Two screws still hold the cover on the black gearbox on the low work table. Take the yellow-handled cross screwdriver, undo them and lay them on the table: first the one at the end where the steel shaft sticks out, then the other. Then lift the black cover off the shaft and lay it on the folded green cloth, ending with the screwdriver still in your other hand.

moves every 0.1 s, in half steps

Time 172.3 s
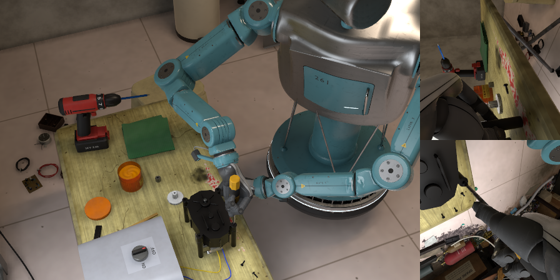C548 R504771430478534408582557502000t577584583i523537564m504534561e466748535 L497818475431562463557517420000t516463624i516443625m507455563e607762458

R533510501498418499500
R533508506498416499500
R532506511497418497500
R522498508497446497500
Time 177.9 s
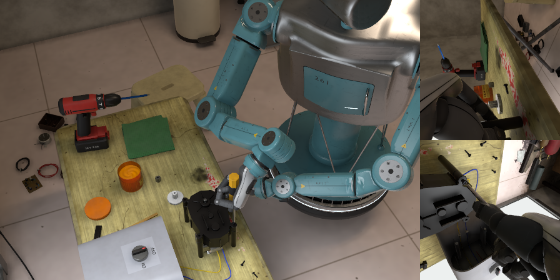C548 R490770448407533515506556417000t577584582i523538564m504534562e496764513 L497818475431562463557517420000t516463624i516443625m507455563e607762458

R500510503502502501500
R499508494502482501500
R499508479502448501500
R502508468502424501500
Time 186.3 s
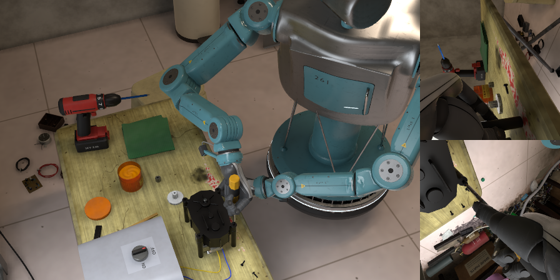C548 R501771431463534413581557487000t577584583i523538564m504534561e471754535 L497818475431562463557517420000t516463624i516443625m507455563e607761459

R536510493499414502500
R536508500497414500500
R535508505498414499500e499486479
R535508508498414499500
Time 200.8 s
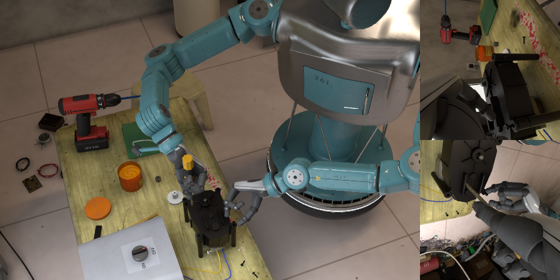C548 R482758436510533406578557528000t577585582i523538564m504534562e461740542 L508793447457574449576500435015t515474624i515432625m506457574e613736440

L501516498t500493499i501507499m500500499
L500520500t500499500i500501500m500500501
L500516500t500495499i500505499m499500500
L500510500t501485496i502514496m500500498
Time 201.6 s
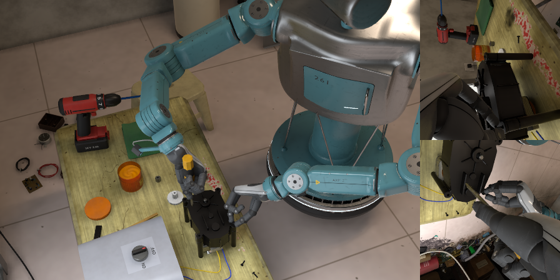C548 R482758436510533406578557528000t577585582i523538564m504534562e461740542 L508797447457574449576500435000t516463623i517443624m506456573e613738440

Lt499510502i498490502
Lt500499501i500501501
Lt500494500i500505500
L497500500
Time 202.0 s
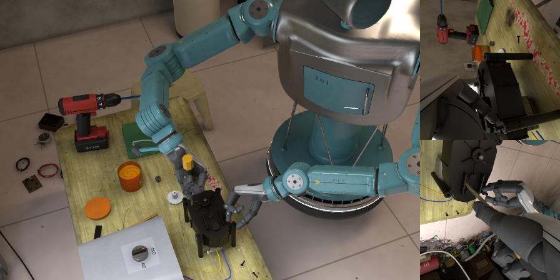C548 R482758436510533406578557528000t577585582i523538564m504534562e461740542 L508797447457574449576500435007t515469625i515437626m506456575e613738440

Lt500494500i501507500
Lt500495500i501506500
Lt499500500i501506500
Lt500501499i501507499
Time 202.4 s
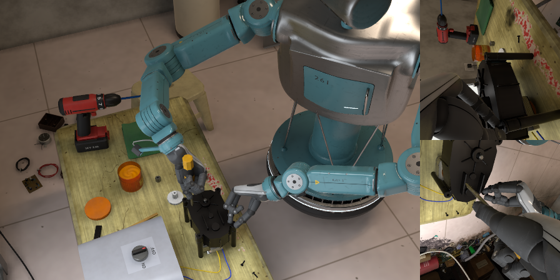C548 R482758436510533406578557528000t577585582i523538564m504534562e461740542 L507797447457574449576500435000t515464625i516444626m506456575e612738441

Lt501495498i501504498m500500499
L500500500500498500500t501490497i501506497m500500497
Lt501492499i500502499
Lt500497500i500502500m500500497
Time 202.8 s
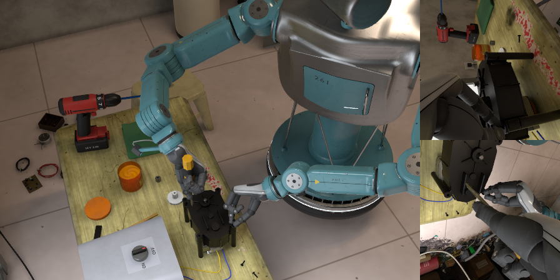C548 R482758436510533406578557528000t577585582i523538564m504534562e461740542 L507797447457574449577500436000t515461624i517447625m506456572e612738441

L500498500t500499500i500503499m500500497
L500496500t500498499i501505498m500500497
L502492501
L502488501
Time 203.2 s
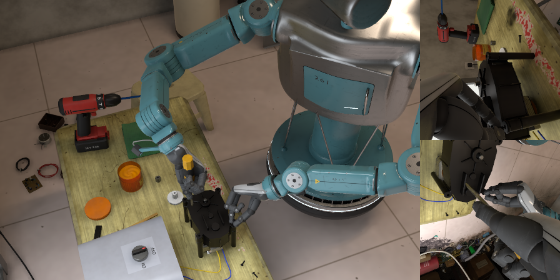C548 R482758436510533406578557528000t577585582i523538564m504534562e461740542 L507796447457574449577500436000t515462624i517448625m506456569e613738440

L502486501
L502484501
L500482503
L500482503
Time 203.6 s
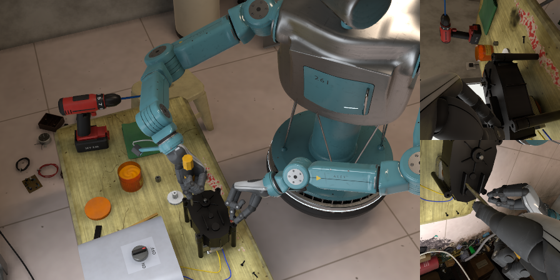C548 R482758436510533406578557528000t577585582i523538564m504534562e461740542 L508793448457574449577500436000t515462624i517448625m506456569e613736440

L500484503
L502490501
hold
Lt500496499m500500499
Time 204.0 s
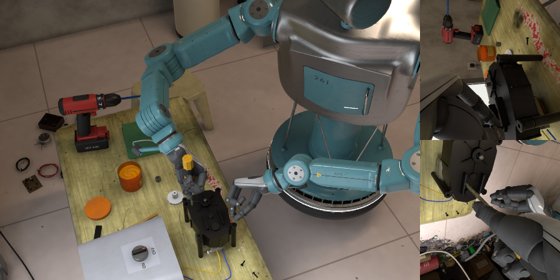C548 R482758436510533406578557528000t577585582i523538564m504534562e461740542 L508790448457574449577500436000t515462624i517448625m506456569e613735439

hold
L500500497503498500500
L502498488512488502500t501496499m500500499
L504496480522478502500e510506498
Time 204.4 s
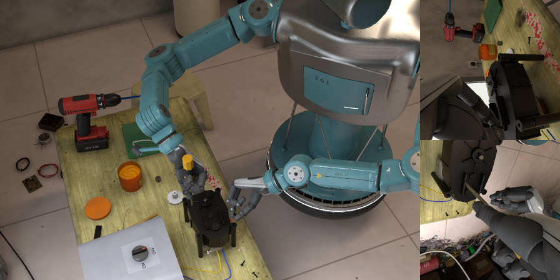C548 R482758436510533406578557528000t577585582i523538564m504534562e461740542 L508790447459576450579503439000t515462624i517447625m506456568e614736439

L507498475527474501500i500504499m500500499
L504496475527472501500t501495499
L506498477526472503500m500500499
L507498475524472502500
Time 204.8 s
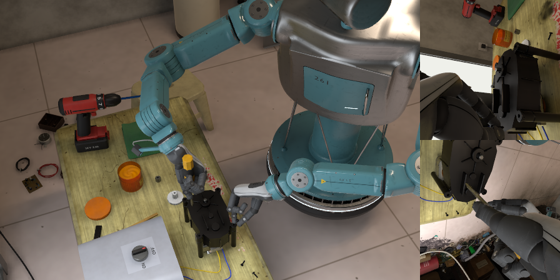C548 R482758436510533406578557528000t577585582i523538564m504534562e461740542 L510790442467585458589514457000t515461624i516447625m506456567e616738439

L507498475524474502500i501505498
L506498474526474503500
L506500474527472501500
L506504474527472501500m500500499
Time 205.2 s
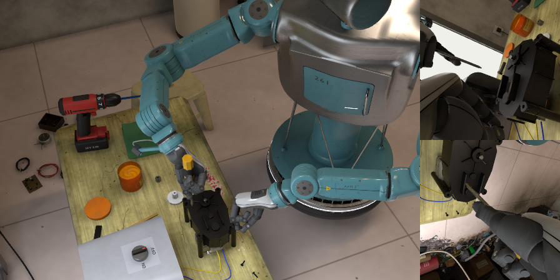C548 R482758436510533406578557528000t577585582i523538564m504534562e461740542 L511790437473591470596522480000t515462624i517448625m506456567e618741440

L503512474526472503500
L501520473526472503500t501495498
L501522473524474502500i501505498
L501524473526474500500m500499499
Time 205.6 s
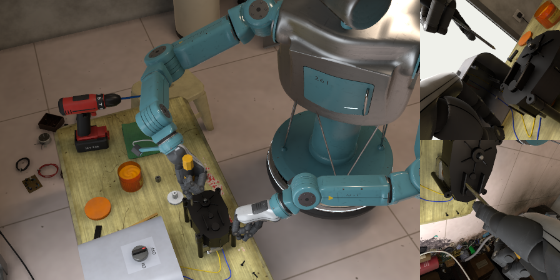C548 R482758436510533406578557528000t577585582i523538564m504534562e461740542 L512794432476596483597525504000t515461624i517448625m506456566e619745441

L501524473527472501500
L501526473526472503500
L503526471526472503500t500494499
L503526471526474503500e491508508
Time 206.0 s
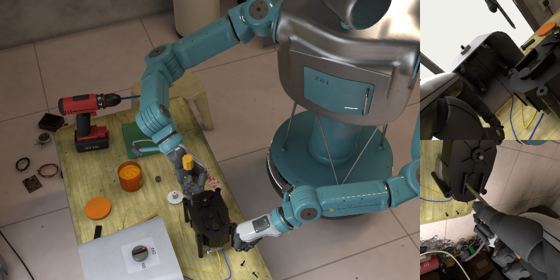C548 R482758436510533406578557528000t577585582i523538564m504534562e461740542 L513799426477597498593523528000t515461624i517448625m506455565e617749444

L503524471524474502500
L501526473524472502500
L502534476527472501500
L502542476526474503500
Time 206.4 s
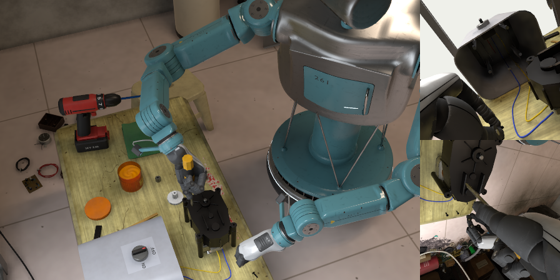C548 R482758436510533406578557528000t577585582i523538564m504534562e461740542 L513805421475596512585516550000t514461624i517447625m506455565e615751446

L499556479522476502500
L495568483520478501500
L496566489516482500500
L498554493510488500500
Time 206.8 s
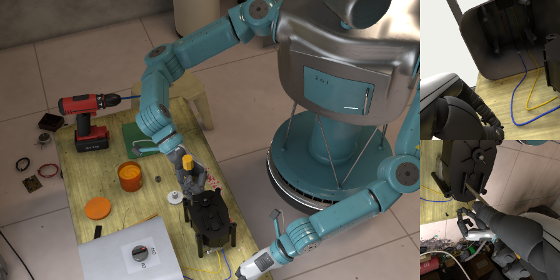C548 R482758436510533406578557528000t577585582i523538564m504534562e461740542 L512818418471593522576508565000t514461624i517447625m506455565e607754452

L498538496504494501500
L498524499e480498509
hold
L501504498t502495498
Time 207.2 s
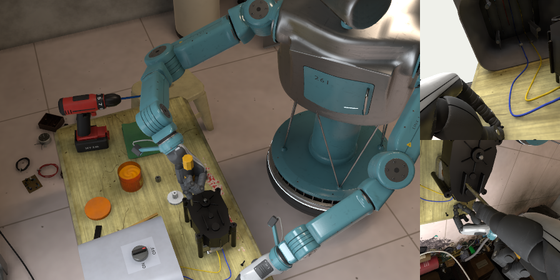C548 R482758436510533406578557528000t577585582i523538564m504534562e461740542 L512823418470592524574507567000t515461624i517447625m506455565e603754455

hold
L500504500
hold
hold
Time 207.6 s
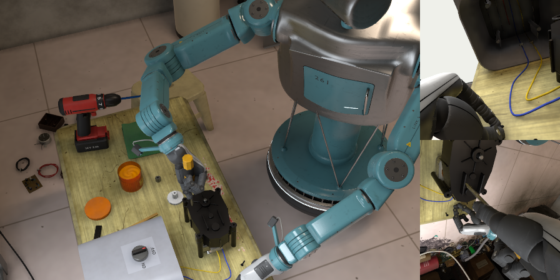C548 R482758436510533406578557528000t577585582i523538564m504534562e461740542 L512824418470592524574507567000t516461624i517448625m506455565e603754455

Lt500496499i500503499
Lt500499500i500501500
Lt500501500i500499500
Lt500502500i500499500e498494496
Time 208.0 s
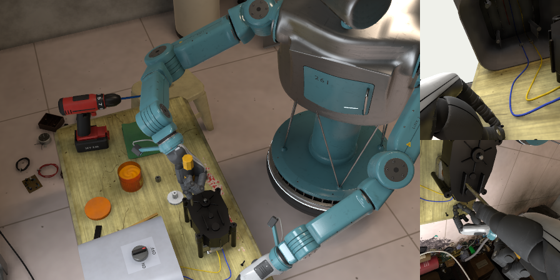C548 R482758436510533406578557528000t577585582i523538564m504534562e461740542 L512824418470593523574507567000t516461624i517446625m506455565e603754455

Lt500503500i500498500
L500498500t500504500i500498500
L500488500t500508501i499493500m500500502
L503478500t500513500i499489500
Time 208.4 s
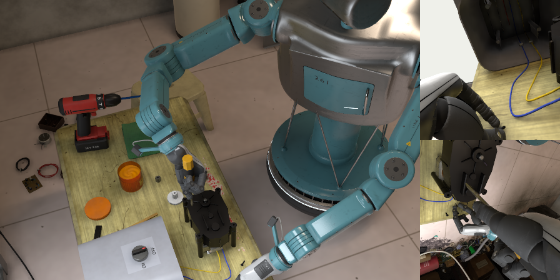C548 R482758436510533406578556528000t577585582i523538564m504534562e461740542 L512823417470593524574507567001t516465624i517444625m506455565e603753453

L503468500t500509500i499490500m500502505
L504464498t499505500i499493500m500502505
L503474500m500499504
Lm500499503
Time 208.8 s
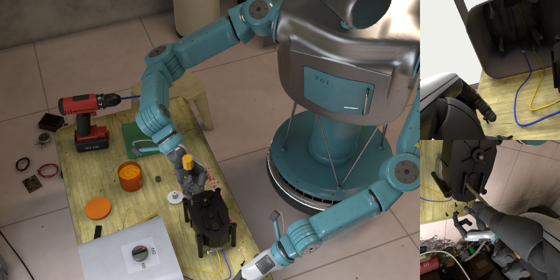C548 R482758436510533406578557528000t577585582i523538564m504534562e461740542 L513816417470593523574507567014t515474624i515433625m506457571e608751449

Lm500500502
Lm500501503
L500500500m500500501
Lt500504501i500494502m500500505
Lt500515502i500484502m499498519
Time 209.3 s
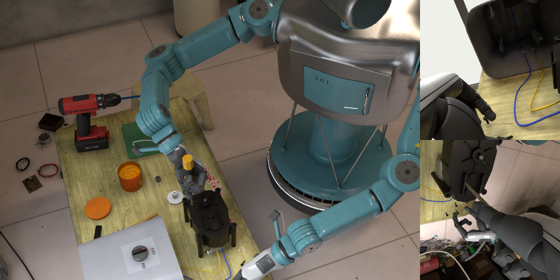C548 R482758436510533406578557528000t577585582i523538564m504534562e461740542 L513816417470593523574507567018t515476625i515429626m506457576e608751449

Lt500528501i502474501m497479542
Lt501532498i502470498m496446546
Lt501525496i505478497m497446531
Lt500514497i505487497m500458510
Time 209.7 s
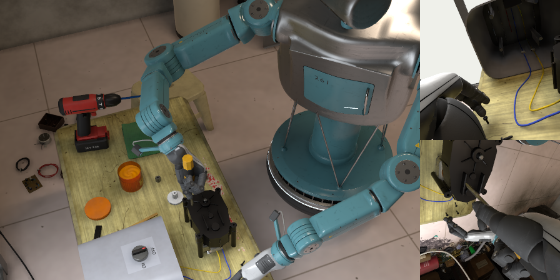C548 R482758436510533406578557528000t577585582i523538564m504534562e461740542 L513816417470593524574507567092t515509624i519398625m502407626e608751449

Lm502480500
hold
hold
R512500492500498500500 L506456502511502506500t500491502i500502500m500505500
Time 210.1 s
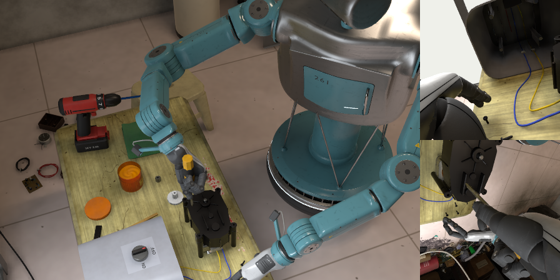C548 R482758436510533406578557528000t577585582i523538564m504534562e461740542 L513816418470592524574506567096t515513623i521398625m504394625e608751449

R525502484500496500500 L510412503520504514500t500488502i500508500m500511500
R532502479 L513392503525504517500t500487501i500509500m500512500e553472460
R532504479502496501500 L512392504527506517500t500489500m500512500e545470467
R532504479 L508392506527506517500t500490500i500508499m500512500
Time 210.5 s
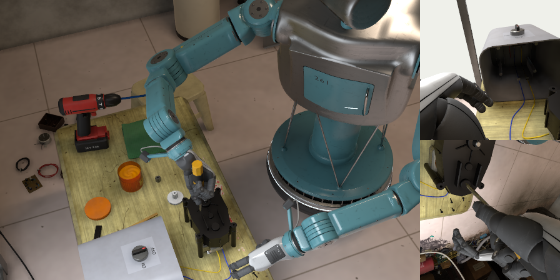C548 R489759431513533406577557530000t577585582i523538564m504534562e462741537 L515793419460582541575504566074t515497625i521408626m504409625e618747442

R531502481500496500500 L502392507525506517500t500489500i500510500m500512500
R529502480 L491394511523506516500t500495500i500511500m500505500
R529502480500496500500 L482398513524506514500t500497500i500504500m500505500
R517500488 L475398516524506514500t500497500i500503500
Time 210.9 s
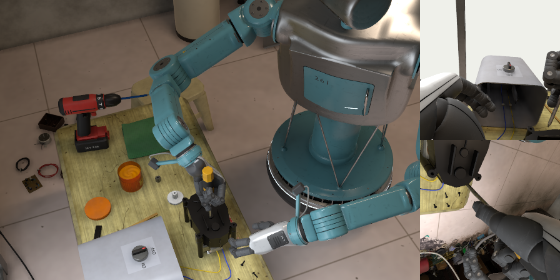C548 R495759427515533407576557532000t577585582i523538564m504534562e465742532 L512770422454569556578501563057t515490625i521418626m504418625e620742440

R507500498 L473398514523504516500
L473400514523504516500t500499500i500503500e480472496
L472404519522504515500t501490499i500508499m500504499e477470497
L465418531518504512500t500498500i500502500m500501500e473476501
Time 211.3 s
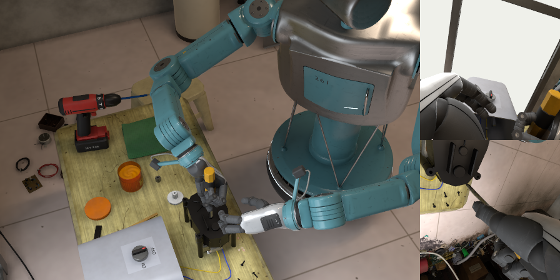C548 R496759427515533407576557532000t577585582i523538564m504534562e465743531 L506748426448553567579500561047t515484624i521424625m504421625e615736439

L459438544514502508500t500501500i500498500
L456462555t500504500
L456480557m500499500
L465492546
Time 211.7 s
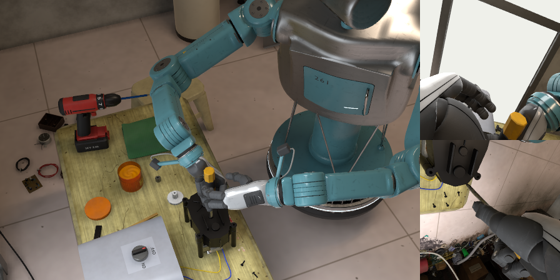C548 R496759427515533407576557532000t577585582i523538564m504534562e465743531 L497741437448549570580500560052t515487624i521420626m504420625e610733440

L475496534
L480498528
L481500526
L487500516
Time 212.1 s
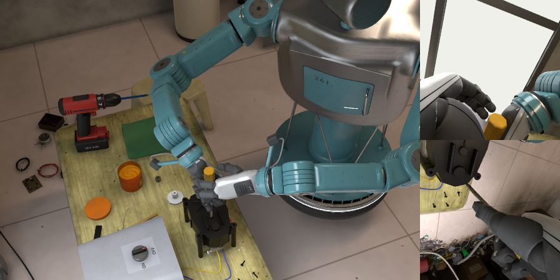C548 R496759427515533407576557532000t577585582i523538564m504534562e465743531 L492741443448549570580500560052t515487624i521420626m504420625e606733441

hold
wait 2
L501500498t500494500i500505500m500505500
hold
L501500498i500505500
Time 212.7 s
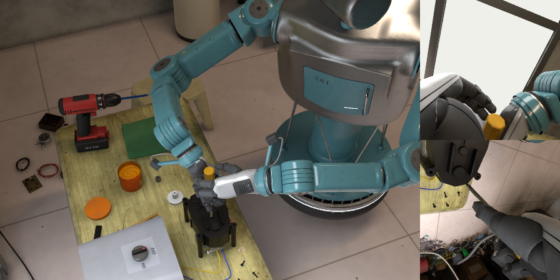C548 R496759427515533407576557532000t577585582i523538564m504534562e465743531 L492741443448549570580500560045t515483624i521423626m504423625e606733442

Lt500496500i500506500m500505500
Lt500496500i500506500m500505500
Lt500496500i500506500
Lt500496500i500506500m500505500
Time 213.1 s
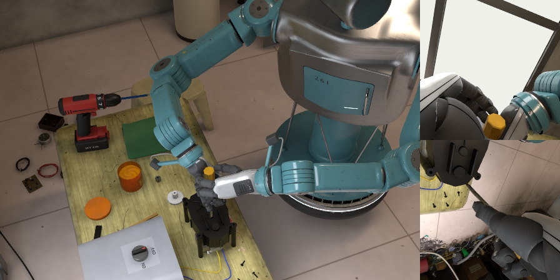C548 R496759427515533407576557532000t577585582i523538564m504534562e465743531 L492741443448549570580500560034t515479624i521430626m505429625e606733441

Lt500496500i500506500m500505500
Lt500496500i500506500
Lt500496500i500506500m500505500
Lt500495500i500506500m500505500
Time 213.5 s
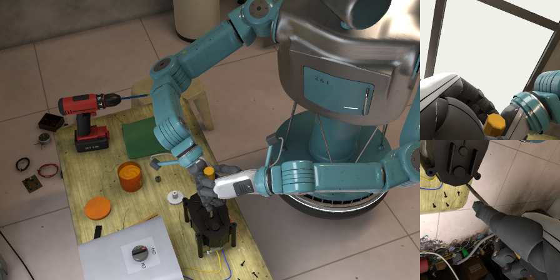C548 R496759427515533407576557532000t577584582i523538564m504534562e465743531 L492741443448549570580500560024t516474625i521437626m505434625e606733441

Lt499495500i500501500
Lt499500500i500502499m499500500
Lt501490497i500509497m500503498
R498500499t490509498i500502494m501501493 Lt502479493i499516494m500507497
Rt494502503i499496502m501500496 Lt503472489i499520492m500510496
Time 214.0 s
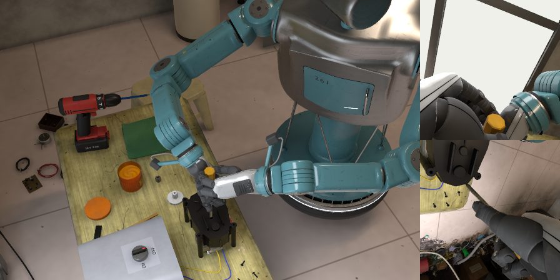C548 R496759427515533407576557532000t578584583i523537564m505534562e465743531 L492741443448549570580500560017t516470624i521440625m504436625e606733442

Rt499474521i498497533m501499519 Lm500510496
Rt483443538i497526559m500525554 L501500498502500501500m500511496
Rt450420538i499564555m499561562 Lt503475491i498518493m501511496
Rt443430523i500569528m499570543
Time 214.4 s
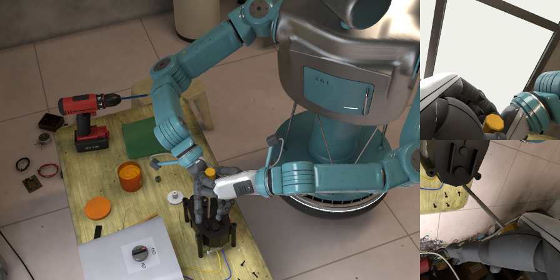C548 R495759427515533407576557532036t552520624i520575628m504568622e465743531 L492741443447548570580500560016t515469624i522441625m504436625e606733442

Rt458456506i501546502
Rt477481498i501518496m500521500
Rt489491497m500509499
hold
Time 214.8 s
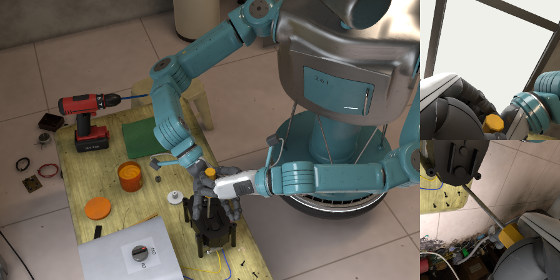C548 R495759427515533407576557532096t517489624i521605625m504605626e465743531 L492741443447548570580500560016t515469624i521441625m504436625e606733442

hold
R499500504 L502498494
R498500509 L506494487
R496500515 L508490478
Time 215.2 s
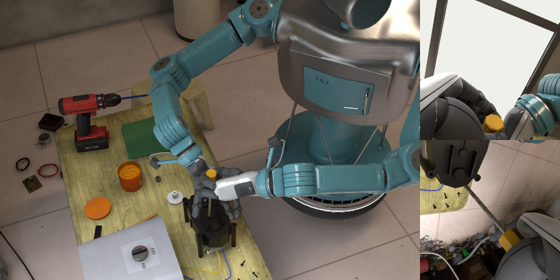C548 R495759428515533407576557532096t515488623i521605624m504606626e465743532 L493740441447548570580500560015t515469624i521442625m504437625e606733441

R495500519 L507486472
R494500523 L509484466
R493500525 L512482463
R491498527 L513482459
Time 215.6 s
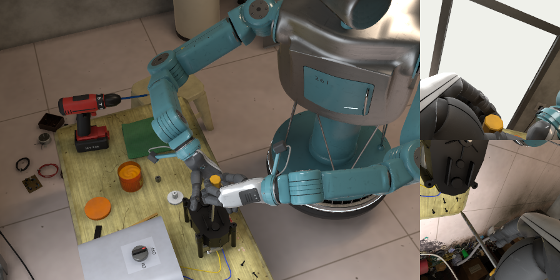C548 R494759433515533407576557532096t515488623i521605624m504606626e463743537 L495737434447548570580500560015t515470624i521442625m504437625e606731441

R490500528 L512482456
R492500529 L511482458
R493502528503500500500 L514482457
R495510522517506498500 L522484456
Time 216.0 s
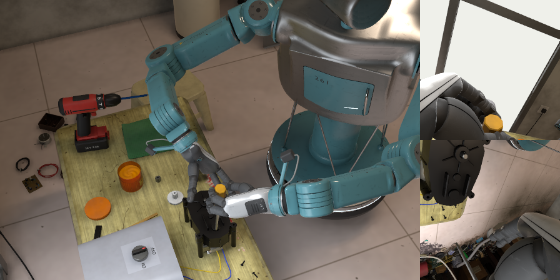C548 R492760440514535407576556533096t515488623i521605624m504606626e461742543 L498733424447548570580500560015t516470624i521442625m504437625e604727441

R502516517530510498500e495482491 L532488457
R502520514535512498500e496480479 L541490459498498499500
R502522514537512496500 L544490464498494499500e542496480
R502522514538512497500 L550492473500490500500t504474490e560506476
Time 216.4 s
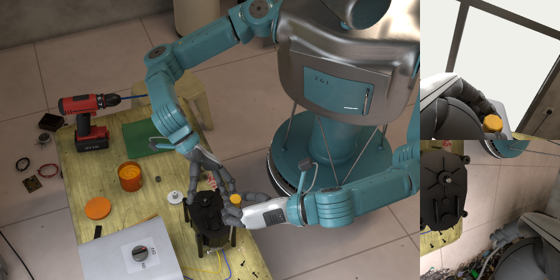C548 R492765443508557418580545539096t515488623i521605624m504606626e461739539 L507731416446549568578500562015t516470624i521442625m504437625e609725438

R503522513538510497500 L555496480500486500500
R503522513538510497500 L557498484500484500500
R503522513538512497500 L557496487502484501500
R503522513538512497500 L557496487502484501500
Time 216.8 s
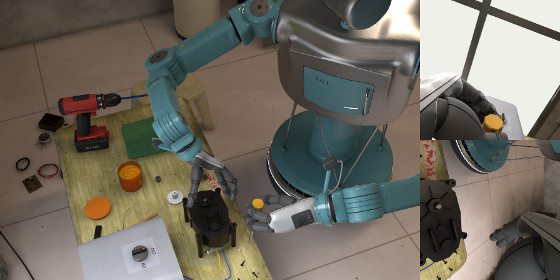C548 R492771447503578437585532543096t515488623i521605624m504606626e462737532 L519730413437548561570500571015t516469624i521442625m504437625e625729434

R501524511535512498500 L553496489500484500500
R501528508535512498500 L533498494
R501528506538512497500
R500532503538512497500
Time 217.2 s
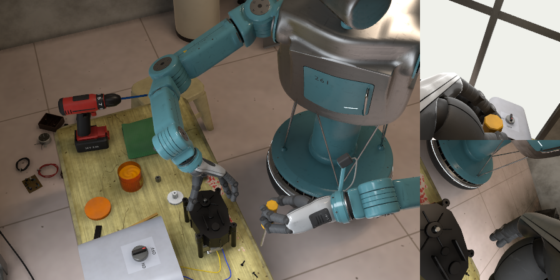C548 R492777449500592460589518542096t515488623i521605624m504606626e466736525 L525729411434549557566500575015t516469624i521442625m504437625e634730433

R500534503537512499500
R500534500537512499500 L500500500
R500536500538512497500
R500536500537512496500
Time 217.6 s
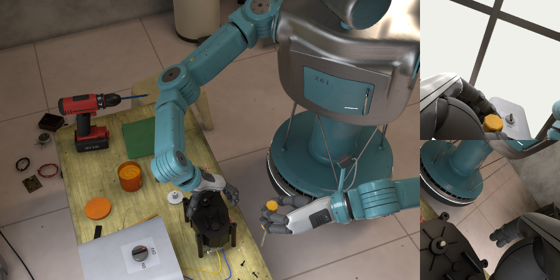C548 R492785451500599487593505537096t515488623i521605624m504606626e472737515 L525730411434549558566500575015t516469624i521442625m504437625e634730433

R500534500532510498500 Lt502474490
R500522500520506501500
hold
hold
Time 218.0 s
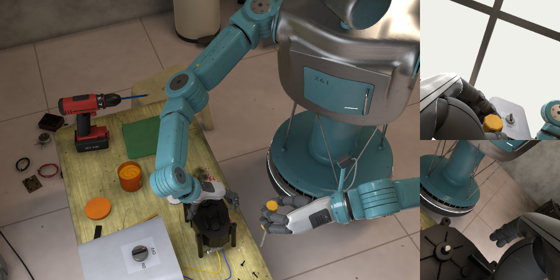C548 R492789451500600500594500534096t515488623i521605624m504606626e478737508 L525730411434549558566500575015t516469624i521442625m504437625e634730433

R501500498500500500500
hold
hold
R499506502t500506502i500497501m500497500
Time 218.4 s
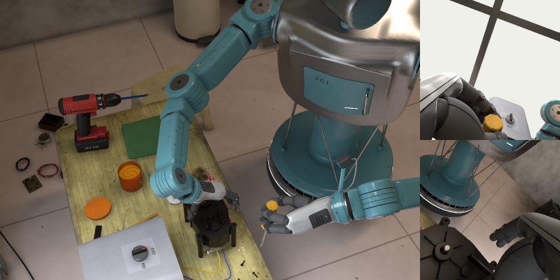C548 R492789451500600500594500534096t515488623i521605624m504606626e478737508 L525730411434549558566500575015t516469624i521442625m504437625e634730433

R500512503t500511502i500492501m500492500
R502516501t500514501i500488501m500489500
R503518503t500511500i500488500m500488500
R502518501i500490500m500488500
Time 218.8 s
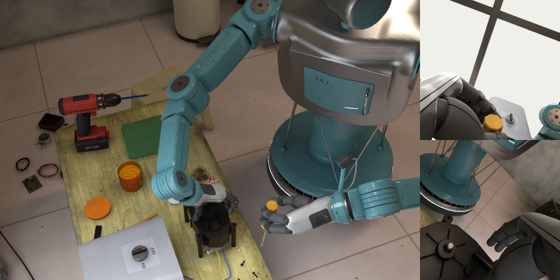C548 R493792451500600500594500534074t515503627i521592626m504594625e478738508 L525730411434549558566500575015t516469624i521442625m504437625e634730433

R500516500i500496500m500495500
R500516500t500501498i500497500m500496500
R502514501t500499500i500496500m500497500
R500512500t500509501i500491500m500494500
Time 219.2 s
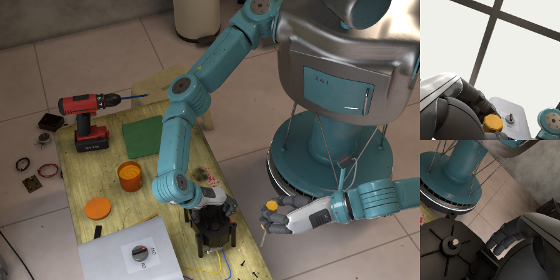C548 R493796452500600500594500534067t516504625i521586626m504588625e479739508 L524730411434549558566500575015t516469624i521442625m504437625e634730433

R500512500t500504500i500499500m500499500
Rt500513499i500495499m500497499
Rt500497499i500505500m500502500
hold
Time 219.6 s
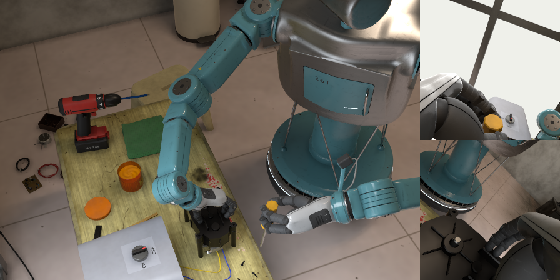C548 R493797451500600500594500534058t516512624i521584625m504585625e480740508 L525730411434549558566500575015t516469624i521442625m504437625e634730433

Rt499491500 Lt501474490i499515494
Rt500496500m500502500
Rt500505500i500497500m500496500
Rt500505500m500495500
